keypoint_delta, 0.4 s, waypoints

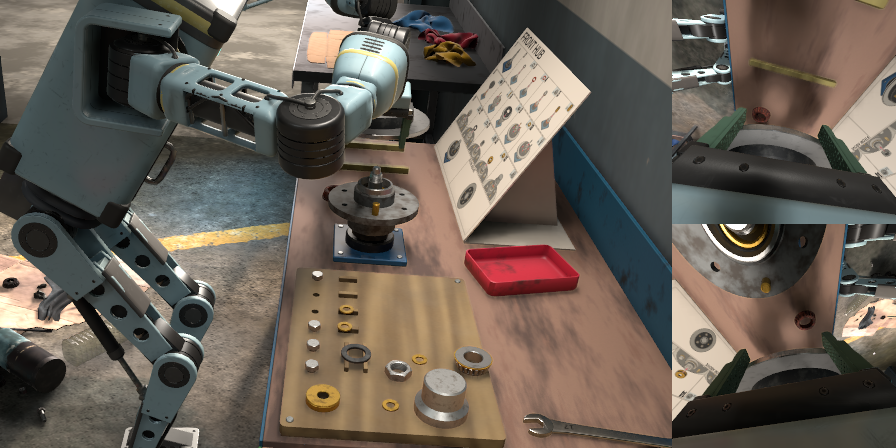R 106 506 1386, -1 94 34, -100 -1 0, 101. L 106 508 1628, -1 94 -34, 100 2 0, 101. Base. Camera 654, 3 45 89, 100 -7 0

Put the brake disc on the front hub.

R493480428500497502509499512 L505480419496494487505498498 B500500500
